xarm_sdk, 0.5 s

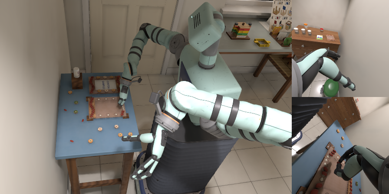R 368 -173 42, 25 -5 -97, 21 98 0, 0, tips 14 30 90, 16 46 92, 6 38 53. L 425 411 479, 83 -2 -55, 16 -95 28, 81, tips 13 10 103, 18 -89 104, 3 -89 105. Base. Camera 512 721 1023, -22 -67 -71, -98 17 13
right.set_servo_cartesian([367.7, -172.6, 41.8, 180.0, 15.1, 167.8])
right.set_gripper_position(0)
right.move_thumb(14.2, 29.9, 89.9)
right.move_index(15.6, 46.0, 91.6)
right.move_middle(5.8, 37.8, 52.8)
left.set_servo_cartesian([424.8, 411.3, 478.8, 153.2, -52.0, 31.1])
left.set_gripper_position(850)
left.move_thumb(12.7, 10.3, 103.3)
left.move_index(17.8, -89.0, 104.3)
left.move_middle(3.4, -89.5, 105.3)
base.move(0.0, 0.0, 0.0)

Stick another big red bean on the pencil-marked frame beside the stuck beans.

right.set_servo_cartesian([345.3, -178.2, 25.1, 179.5, 1.7, 173.8])
right.move_thumb(14.9, 35.1, 87.6)
right.move_index(16.6, 40.3, 88.4)
left.set_servo_cartesian([425.0, 411.6, 478.6, 153.3, -52.0, 31.1])
